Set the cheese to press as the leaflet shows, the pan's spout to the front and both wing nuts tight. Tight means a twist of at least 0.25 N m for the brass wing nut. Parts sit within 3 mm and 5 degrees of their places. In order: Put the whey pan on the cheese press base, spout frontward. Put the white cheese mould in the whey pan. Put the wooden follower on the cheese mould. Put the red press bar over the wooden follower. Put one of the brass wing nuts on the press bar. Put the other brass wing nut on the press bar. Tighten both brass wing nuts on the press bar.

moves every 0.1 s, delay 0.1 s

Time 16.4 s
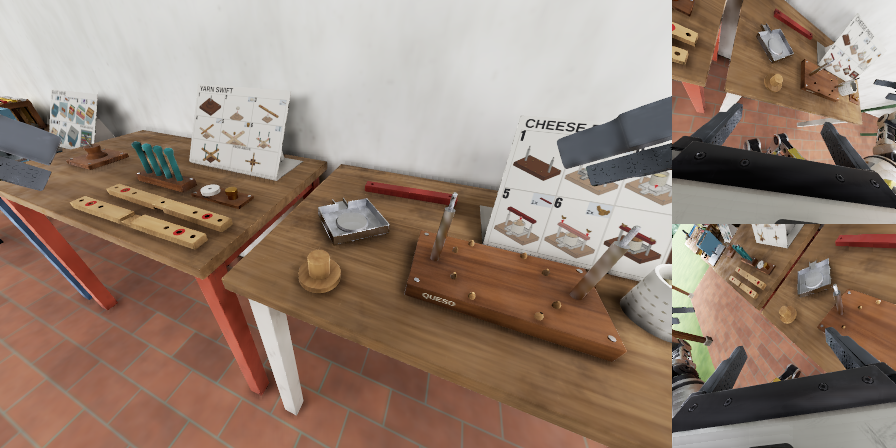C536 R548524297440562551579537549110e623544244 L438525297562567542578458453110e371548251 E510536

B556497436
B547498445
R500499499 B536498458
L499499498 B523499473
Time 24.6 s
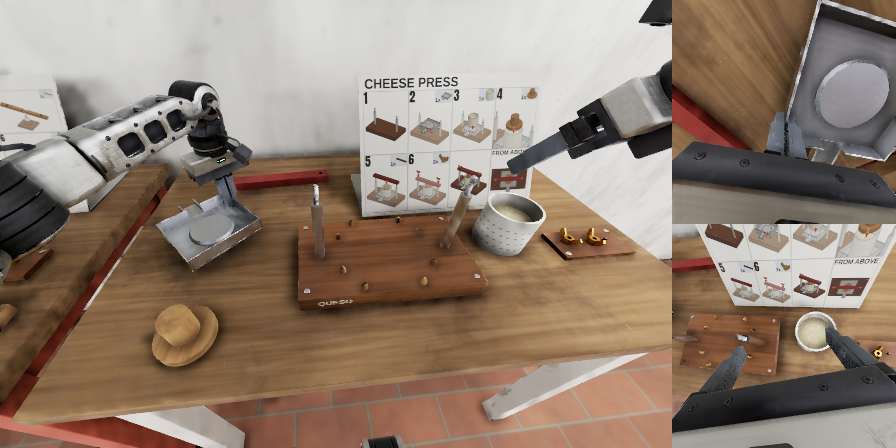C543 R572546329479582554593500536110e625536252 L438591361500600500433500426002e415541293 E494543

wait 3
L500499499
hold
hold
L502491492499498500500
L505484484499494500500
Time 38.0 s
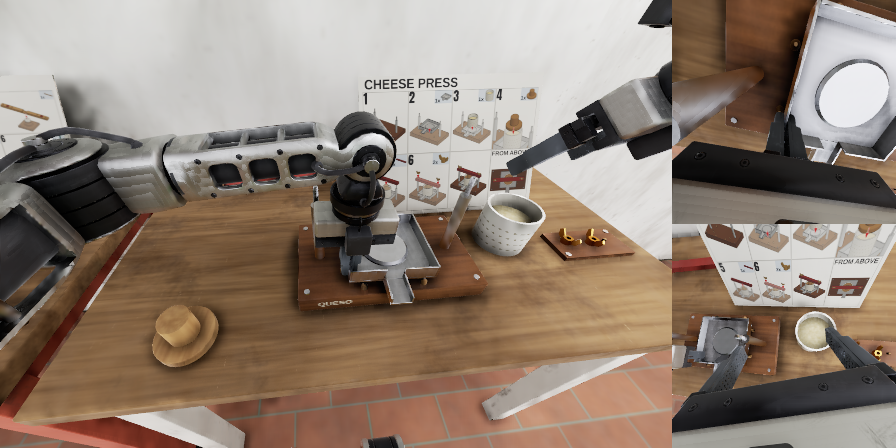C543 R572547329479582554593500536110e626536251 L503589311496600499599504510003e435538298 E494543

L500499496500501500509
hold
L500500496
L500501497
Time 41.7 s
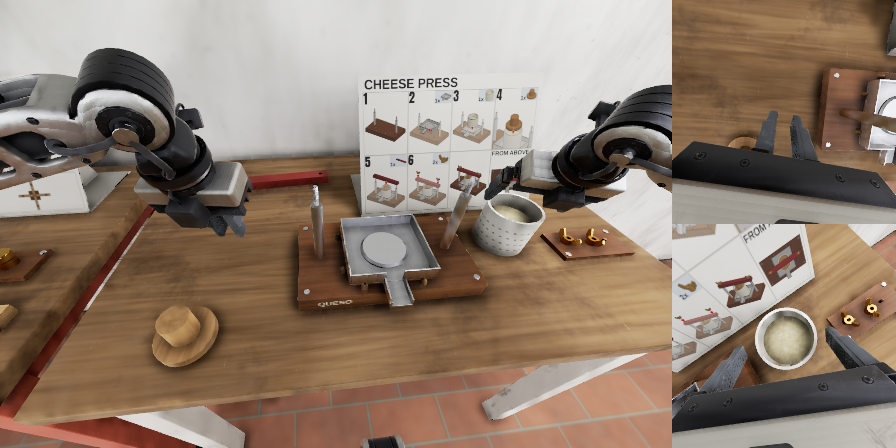C543 R584573339516582554596500471110e623546258 L451571319503595532600500492020e383533269 E494543

L445492513509505499500
L445492512509505499500
L445492512509505499500
L446492512509505499500
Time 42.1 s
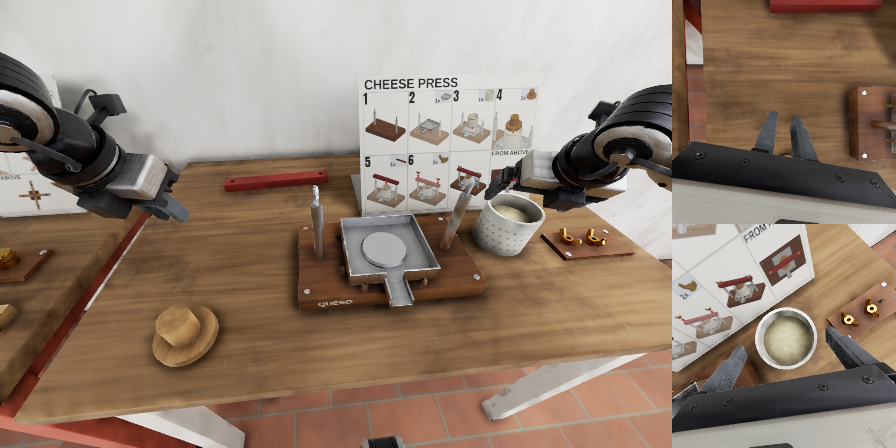C543 R584573339516582554596500471110e623546258 L428568325507589544599500485020e372534249 E494543

L448492511509505499500
L455493509508504499500
L467495507506503499500
L480497505504502499500
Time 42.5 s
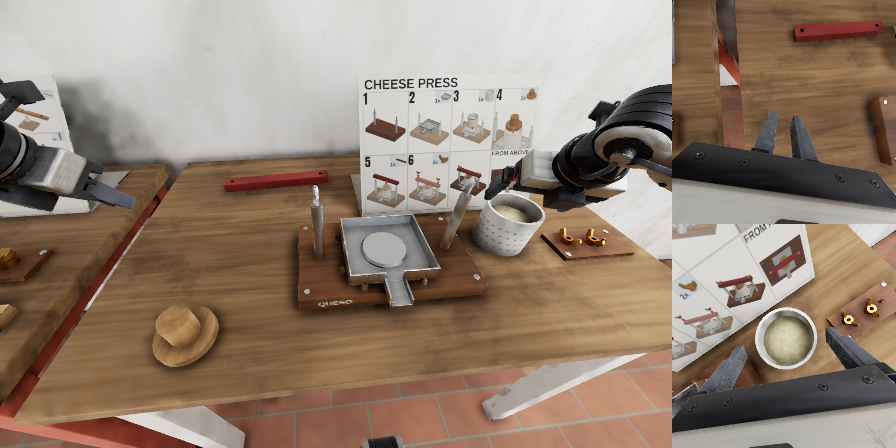C543 R584573339516582554596500471110e623546258 L407565329512583554598500478020e369535236 E494543

hold
L498500500
hold
hold
hold
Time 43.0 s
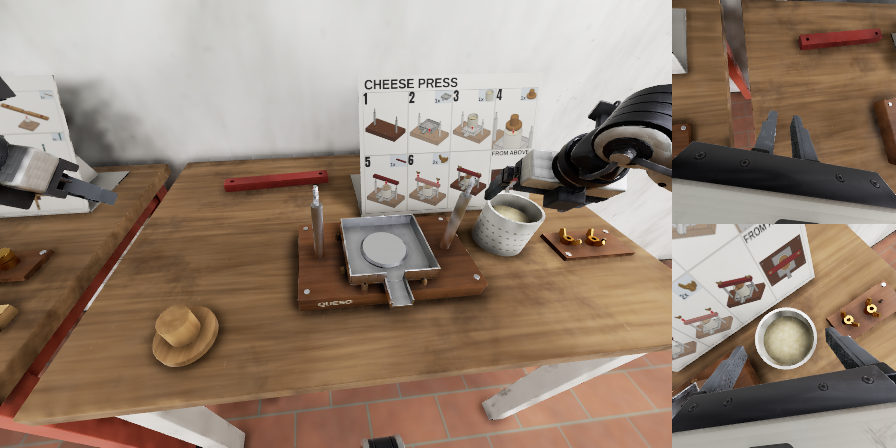C543 R584573339516582554596500471110e623546258 L404564330514582556597500477020e368535234 E494543

R502509504
R503517508499500500500
R504523509
R503523509
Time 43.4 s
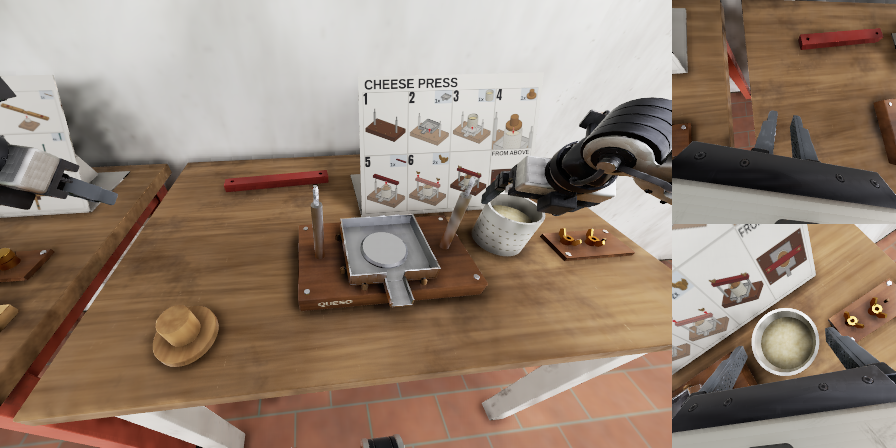C543 R585579342516583553596500471110e622548259 L404564330513582556597500477020e368535234 E494543

R502524509
R502523509
R503519508
R502514505
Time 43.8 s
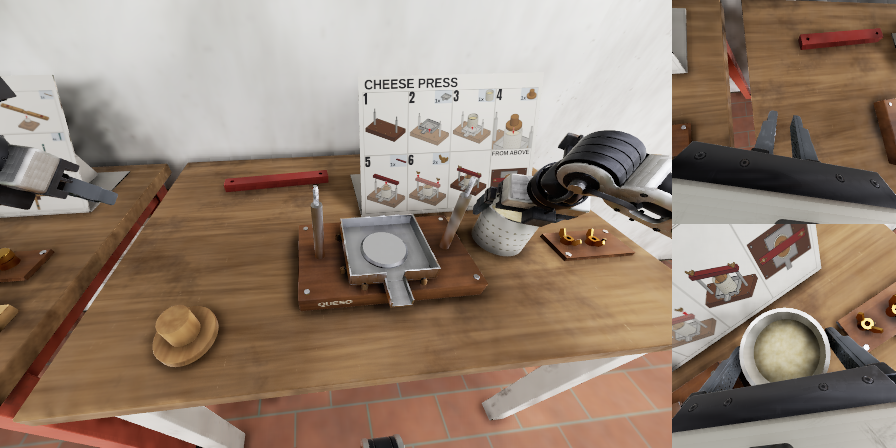C543 R586588345516583553596500471110e621551259 L404564330513582556597500477020e368535234 E494543

R501508502
R500502501
hold
R500499500500500500460
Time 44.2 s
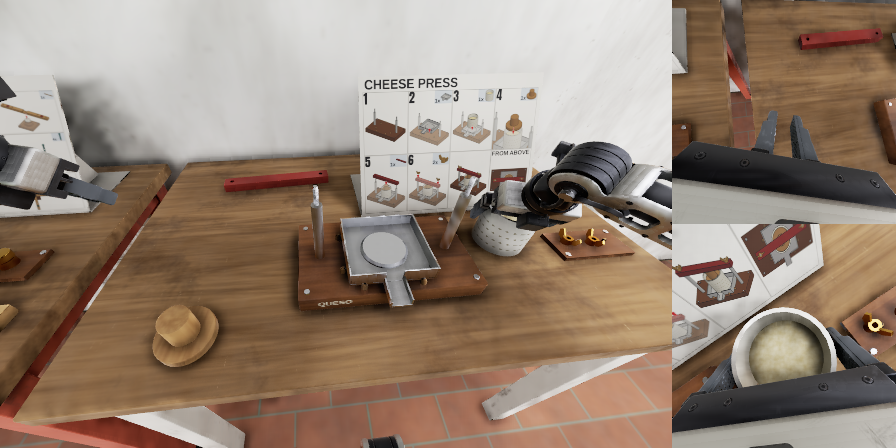C543 R586590346516583553596500471110e621552259 L404564330513582556597500477020e368535234 E494543

R500499500500500500460
R500500500500500500460
R500500500500500500490
R500498500500500500490
R500491500500500500490
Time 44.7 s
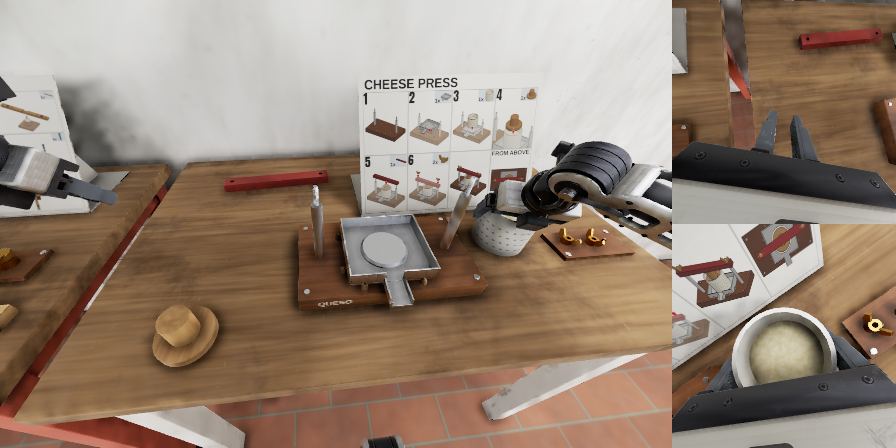C543 R587590346516583553596500471098e621552259 L404564330513582556597500477020e368535234 E494543

R500484500
R500480500
R500482500 L500500500
R500488500
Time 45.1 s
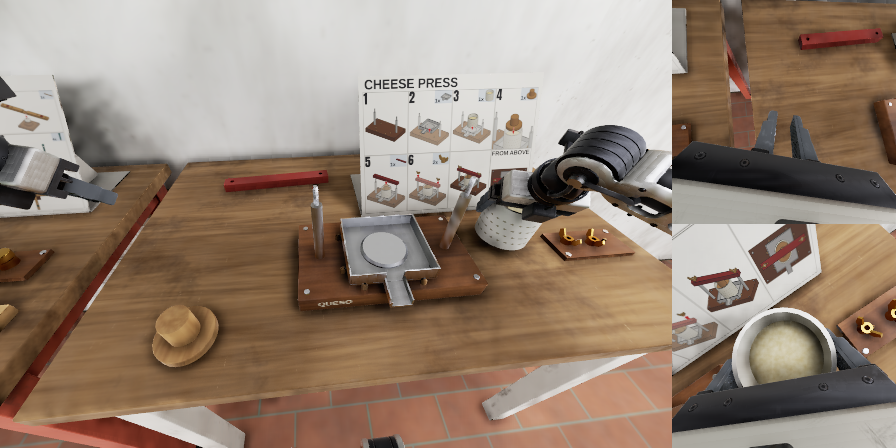C543 R587584346516583553596500471098e621551260 L404564330513582556597500477020e368535234 E494543

hold
R500498500
hold
R499497500
R496489501500499500500
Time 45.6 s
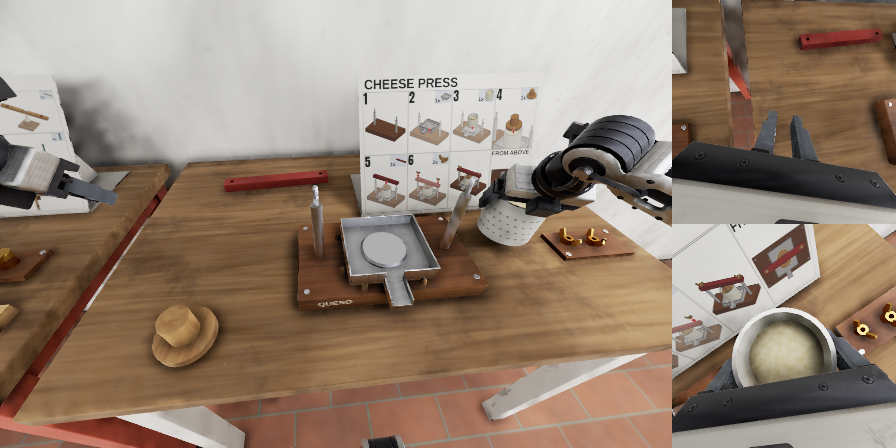C543 R587582346516583553596500471098e621550261 L404564330513582556597500477020e368535234 E494543

R492480503500497500500
R481472507500493500500
R469468512501489500500
R459469514501487500500
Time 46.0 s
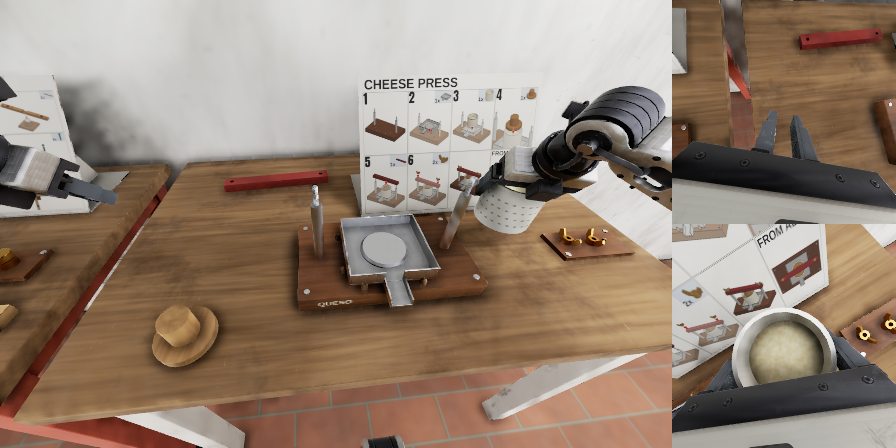C543 R579572349511583555598500480098e617552268 L404564330513582556597500477020e368535234 E494543

R454472513500486500500
R451477511500486500500
R449480508501486500500
R447487501501487500500
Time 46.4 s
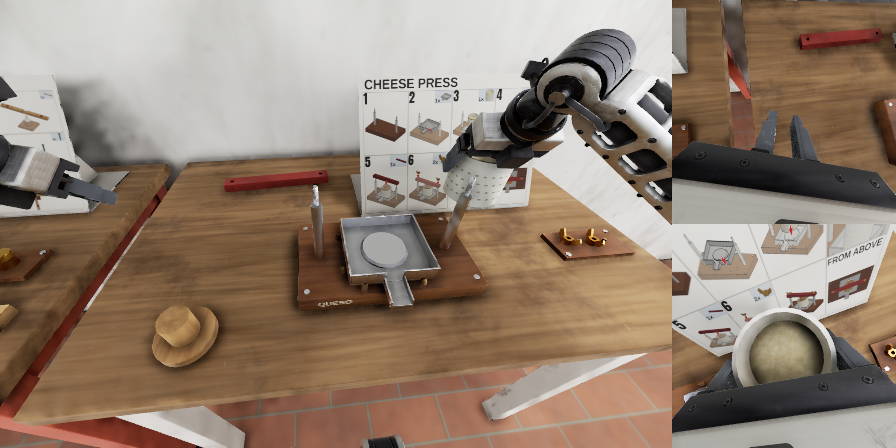C543 R559562354500583556600500501098e606554283 L404564330513582556597500477020e368535234 E494543

R447492494500488501500
R448498486500489501500
R451504479500490500500
R455510472500490500500
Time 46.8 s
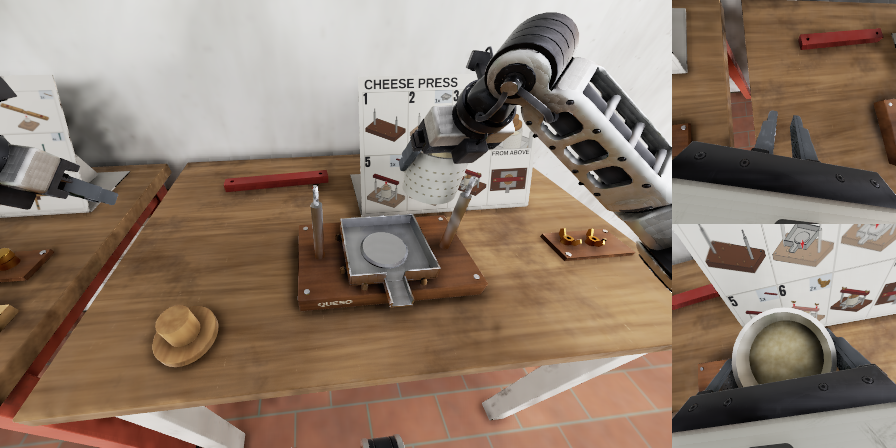C543 R537561349490583556599500517098e596555292 L404564330513582556597500477020e368535234 E494543

R460514467500491500500e493505505
R467518465500491500500e498501502
R473518467500492500500e499505500
R481516473499494501500e499509498
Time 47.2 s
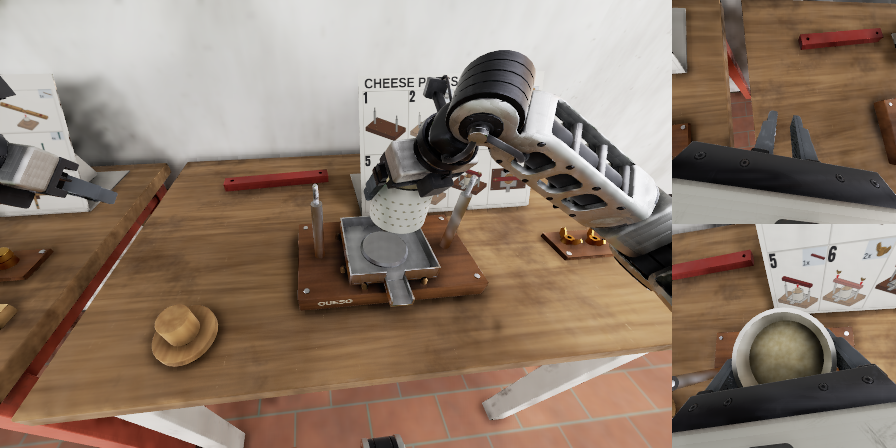C543 R522568335484582554596499530098e593557293 L404564330513582556597500477020e368534234 E494543

R488512481499495501500
R495506490
hold
hold
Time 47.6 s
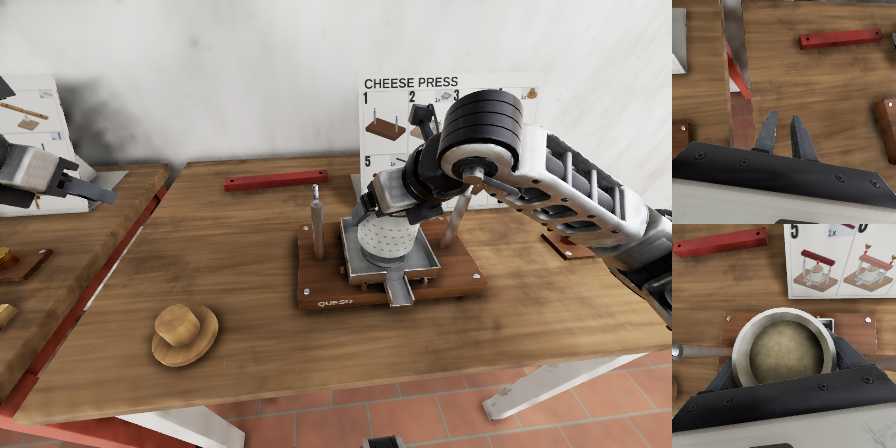C543 R519572330480583553594501534098e593559292 L404564330513582556597500477020e368535234 E494543

R501499500
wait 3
R500504499
R500509499
R500513499
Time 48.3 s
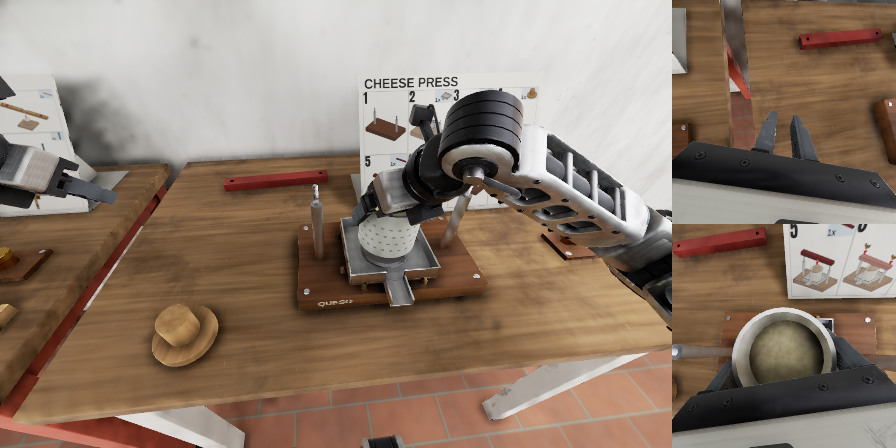C543 R519573330481583553594501534098e594560291 L404564330513582556597500477020e368535234 E494543

R499515500
R500513500
R500510499
R500505499
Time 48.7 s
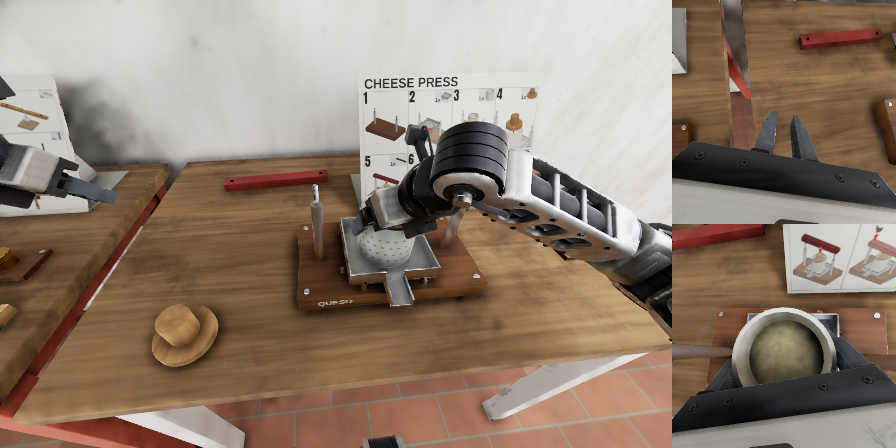C543 R519579330481583553594501534098e595563289 L404564330513582556597500477020e368535234 E494543

hold
R500501500500500500500
hold
hold
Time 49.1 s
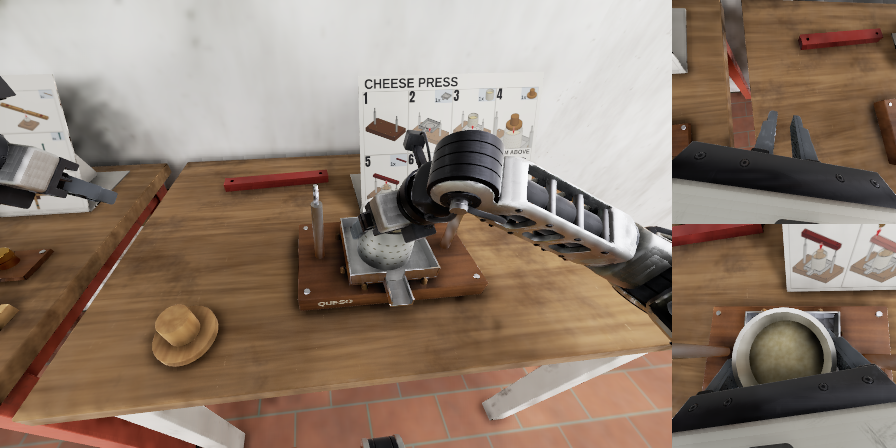C543 R519580330481583553594500534098e595563290 L404564330513582556597500477020e368535235 E494543

R500501500500500500512
hold
hold
hold
R501495498
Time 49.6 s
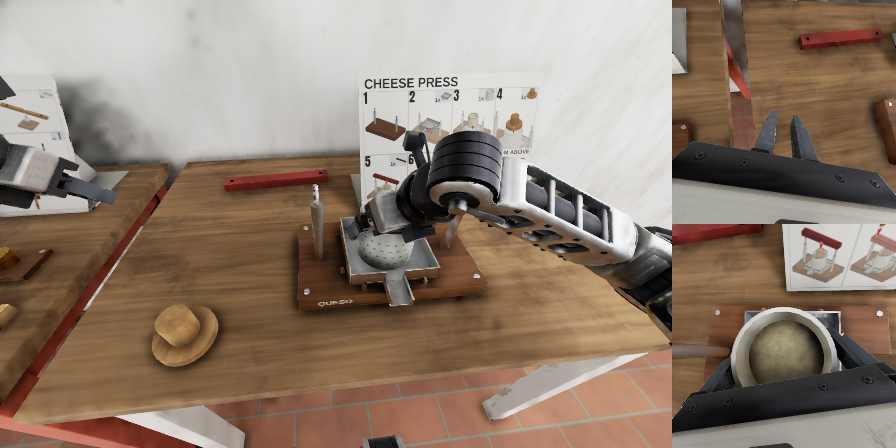C543 R519580330481583553594500534110e594563290 L404564330513582556597500477020e368535235 E494543

R502486495
R503477492
R504473490e502486506
R503473489e505478507
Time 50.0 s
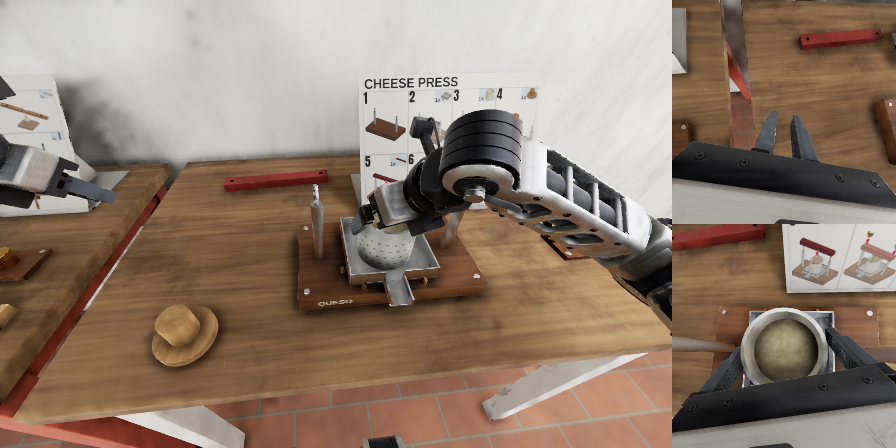C543 R520572327481583553594500534110e595559291 L404564330513582556597500477020e368535234 E494543

R502476490500499500500e505474506
R497482490500496500460e503479505
R489488489500491500500
R480491486500486500500
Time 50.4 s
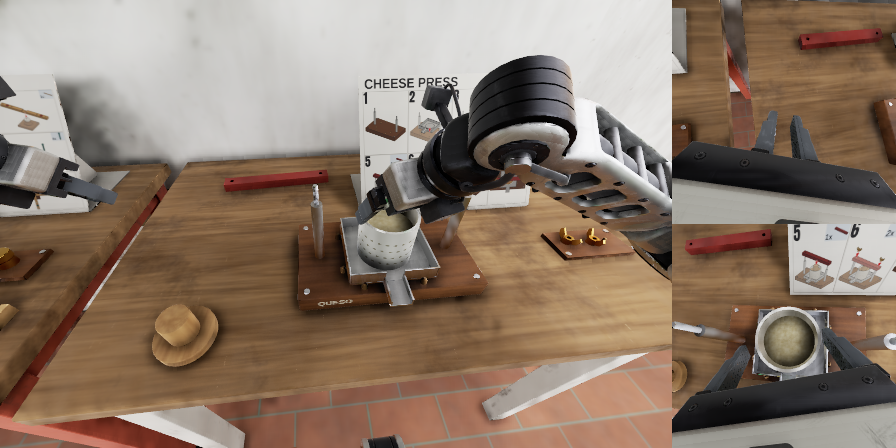C543 R519564322478583552592500540071e595550294 L404564330513582556597500477020e368535235 E494543

R472492482499483500500
R464494479499482500500
R456496476499482499500e471487519
R452498474498483499500e463483520
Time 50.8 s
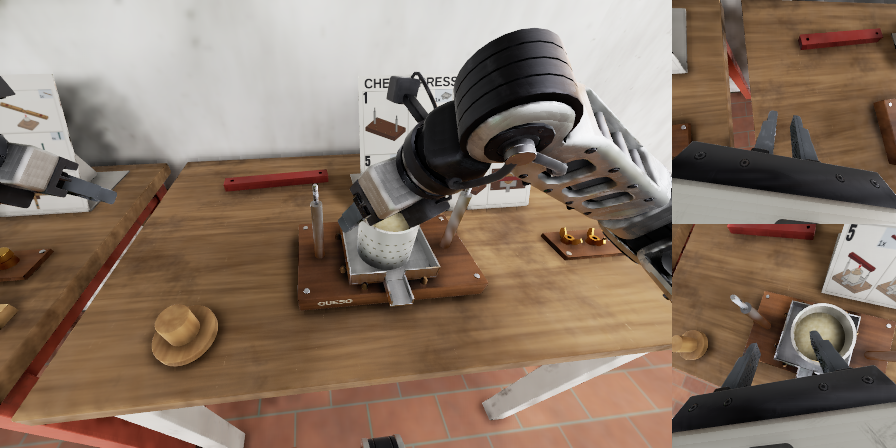C543 R504561313466583544579500562070e586548300 L404564330513582556597500477020e368535235 E494543

R450500474498487499500
R449505476498490499500
R448507478499492499500
R448510479499493499500
